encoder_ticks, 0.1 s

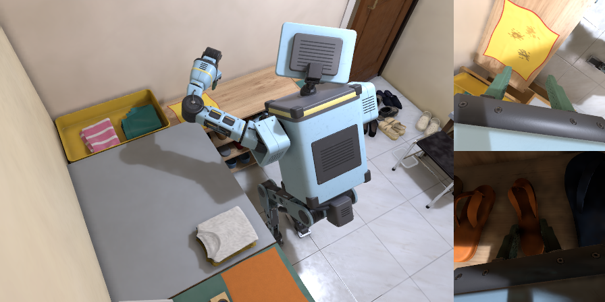R joints 87 8 -115 54 -12 -38 115, 623 -60 20, 77 17 -61, 23 -97 2, 35. L joints 137 46 -89 94 91 -93 -22, 592 267 487, 18 0 -98, -92 -35 -17, 59. Torso joints 276. Base. Camera -656 870 1754, 52 -31 -80, -47 -88 4
3039,2144,736,2667,1909,1614,3356,35,3611,2574,1036,3112,3088,995,1796,59,276,0,0,2048

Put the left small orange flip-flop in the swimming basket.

3050,2157,738,2701,1921,1597,3342,26,3611,2574,1036,3113,3088,995,1796,59,276,0,0,2048
